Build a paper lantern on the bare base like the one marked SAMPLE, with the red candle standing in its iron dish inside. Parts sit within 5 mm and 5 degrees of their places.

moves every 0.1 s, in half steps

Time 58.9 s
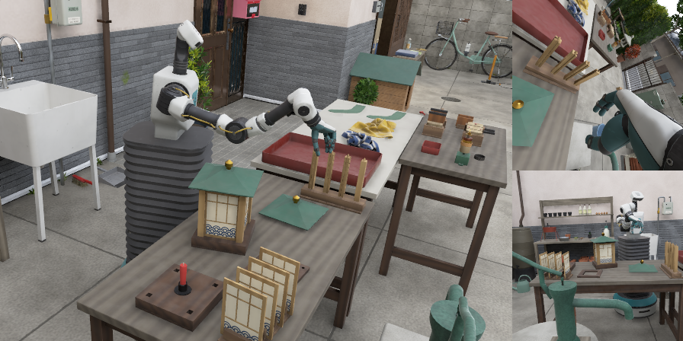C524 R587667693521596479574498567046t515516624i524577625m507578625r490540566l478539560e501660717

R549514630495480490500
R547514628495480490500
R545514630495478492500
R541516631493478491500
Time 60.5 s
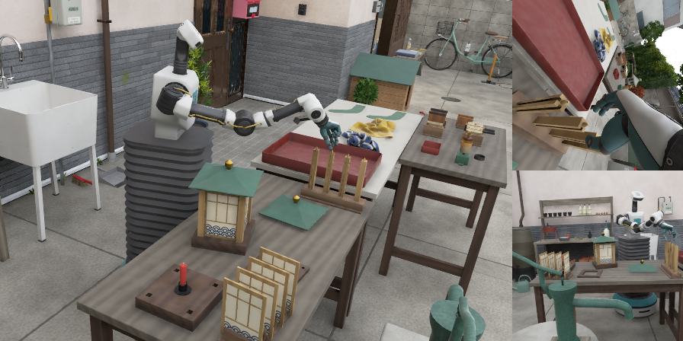C524 R608684756543588481544498590046t515516624i524577625m507578625r490540566l478539560e504663753

hold
hold
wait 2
R496498498
R498498496
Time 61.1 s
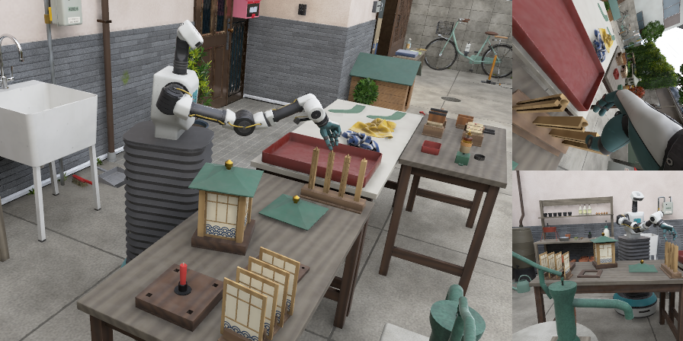C524 R608684756543588481544498590046t515516624i524577625m507578625r490540566l478539560e504663753

hold
R498496500
hold
hold
R496516502t500504500i500497500m500497500
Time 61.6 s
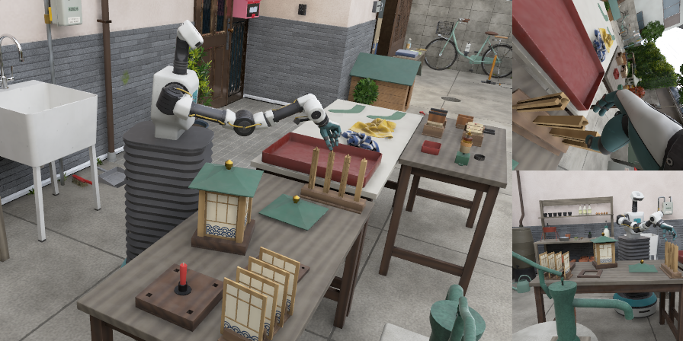C524 R608684756543588481544498590046t515516624i524577625m507577625r490540566l478539560e504663752

R496536502500498498500t500506500i500495500m500495500
R498548504
R498542502t500504500i500495500m500495500
R498534502t500504500i500495500m500496500
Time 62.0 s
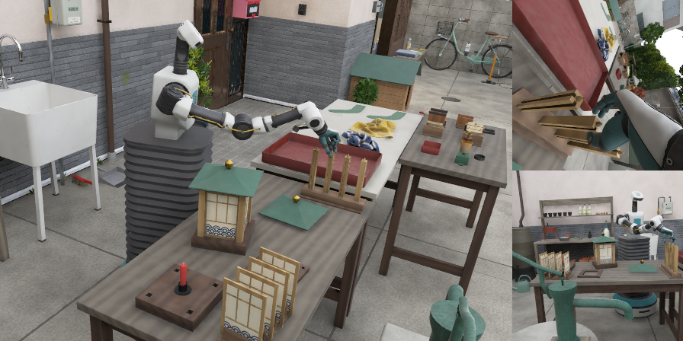C524 R608694756543588481543498590034t515522624i524571625m507571625r490540566l478539560e503668752

R496522502t500504500i500495500m500496500
Rt500504500i500495500m500496500
Rt500504500i500495500m500496500
Rt500504500i500495500m500496500
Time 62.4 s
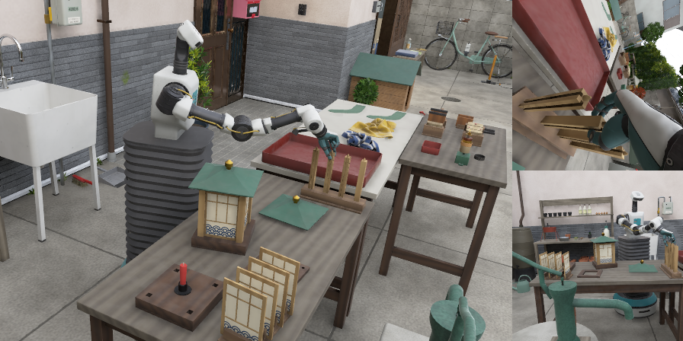C524 R608696756543588481543498590024t515527624i524565625m507566625r490540566l478539560e503670752

R498496502t500504500i500495500m500496500
Rt500499500i499500500m500496500
Rm500495500
Rt500504499i499497499m500499500
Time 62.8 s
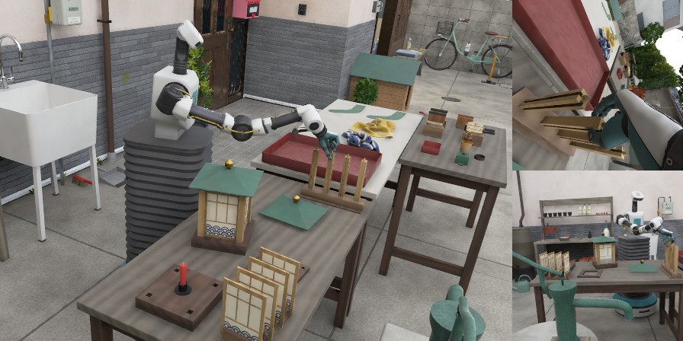C524 R608696756544588481543498590022t515526625i523564625m507562625r490540566l478539560e503670752

Rt501512498i500494499m500498499r500500498l501500499
Rt502519495i499491498m499496497r500500497l501500497
Rt502519494i499491497m499493496
Ri499489497m499492497r500500497l501500497
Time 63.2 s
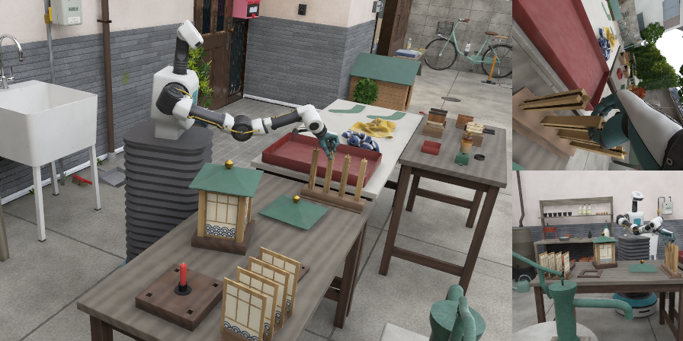C524 R608696756543588481543498590018t515530624i524563626m506563625r490540563l479539557e503670752

Rt501517495r500500497l501500497
hold
Ri498492497r500498498
Rm500493497r500498498
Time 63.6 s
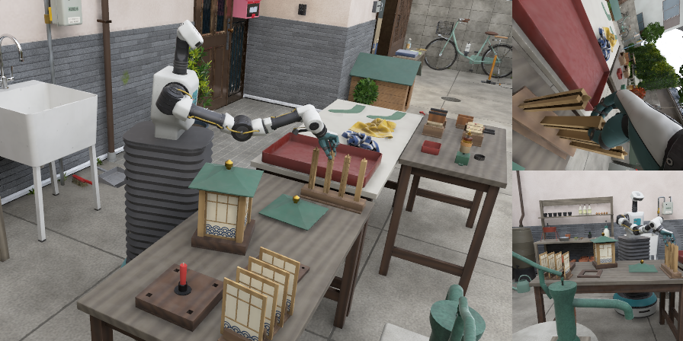C524 R608696756543588481543498590018t515529624i524562626m506563625r490539560l479539554e503670752

hold
Rt502518495
hold
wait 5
R498482502
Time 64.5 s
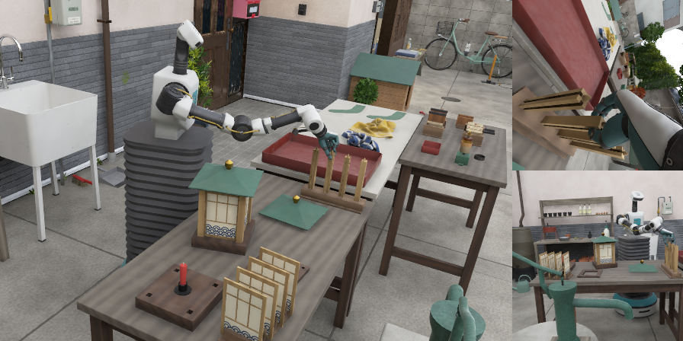C524 R608696756543588481543498590018t515530624i523563625m506563625r490538559l479539554e503670752

R498466502
R498446502
R496440496500502500500
R489438473500508500500
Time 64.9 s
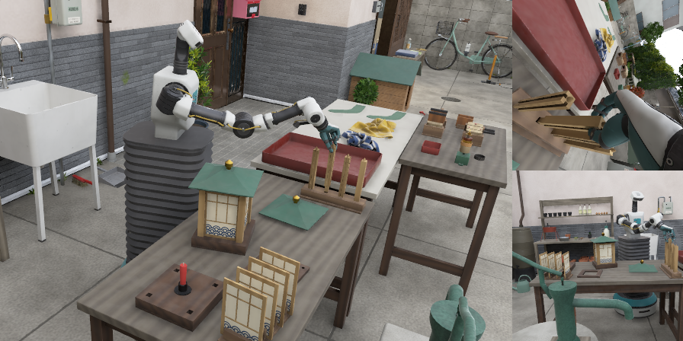C524 R608686755543588481544498590018t515530624i523563625m506563625r490538559l479539554e504666752

R484442443500514502500
R477448414500520502500
R470454396502524502500
R462460383500528502500
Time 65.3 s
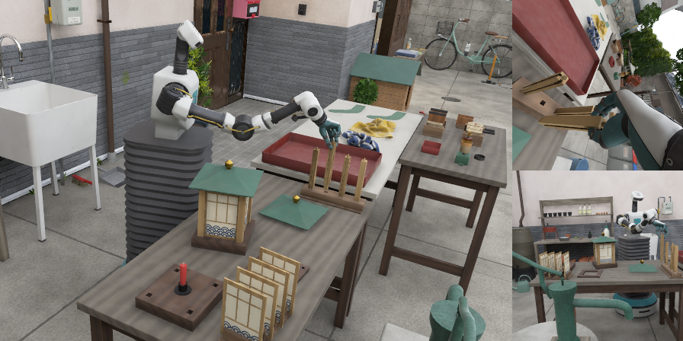C524 R603677736539589476557498582018t515530624i523563625m506563625r490538559l479539554e504667745

R458462378500530500500
R456464378498528500500
R456466378498528502500
R457464374498526502500
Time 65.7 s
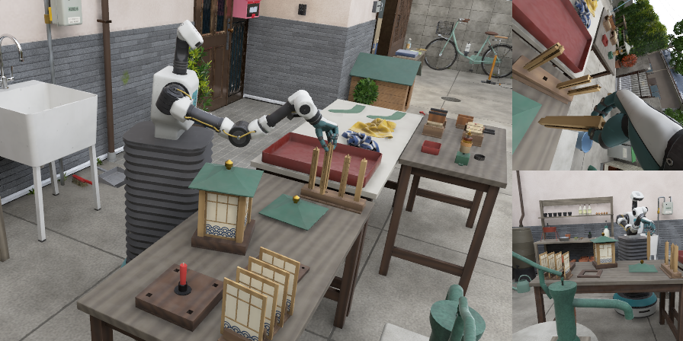C524 R594670710533589468572499569018t515530624i523563625m506563625r490538559l479539554e502669733

R457466374498526500500
R457466374498524500500
R457468374498524500500
R455468374498522500500
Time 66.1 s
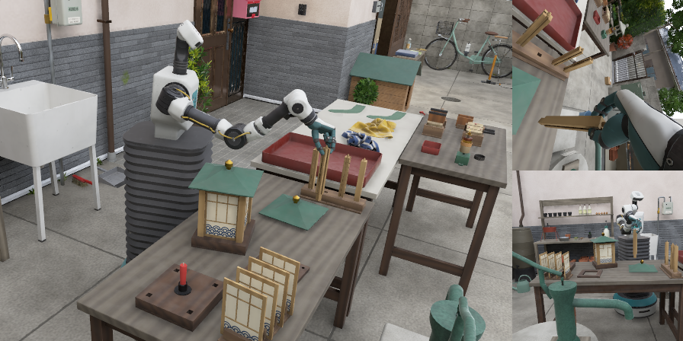C524 R586664683527589462583499556018t515530624i523563625m506563625r490538559l479539554e499667718

R453470374498522500500
R450470376500522500500
R446472379500522500500
R440476377500522500500
